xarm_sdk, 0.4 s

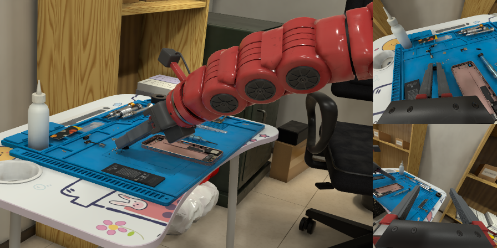R 526 -322 158, 91 41 -7, 42 -88 21, 80. L 648 15 28, 77 -16 -62, -20 -98 0, 9. Camera 220 717 337, 39 -86 -31, -89 -44 10
right.set_servo_cartesian([526.1, -321.8, 158.1, 108.5, -77.1, 96.3])
right.set_gripper_position(850)
left.set_servo_cartesian([647.8, 14.6, 27.7, -179.9, -51.9, -11.7])
left.set_gripper_position(99)

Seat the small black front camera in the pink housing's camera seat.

right.set_servo_cartesian([525.8, -322.3, 158.0, 108.6, -77.1, 96.2])
left.set_servo_cartesian([631.5, -27.3, 29.7, -180.8, -50.6, -4.1])
left.set_gripper_position(68)
